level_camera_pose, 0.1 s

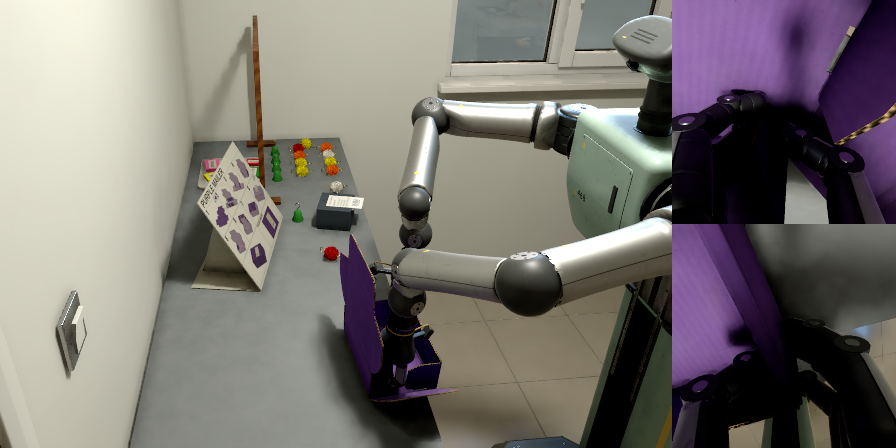R 174 945 1231, -9 100 2, 8 -1 100, 13, tips 0 -17 143, 23 7 147, 0 14 148, -23 -2 137. L 128 962 1002, -11 99 2, 46 7 -88, 0, tips 0 -1 141, 23 -24 145, 0 -16 146, -23 -20 146. Base. Camera 981, 1 49 87, 100 -1 0
R544736558491600502508499600013t500500500i500500500m500500500r500500500 L532740500489599502546507412000t500500500i500500500m500500500r500500500 B500500500

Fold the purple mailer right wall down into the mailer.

R542736557491600501508500600000t500502499i500501499m500501498r500495498 L533744499490600499546503411000t500492496i500505501m500517494r500501500
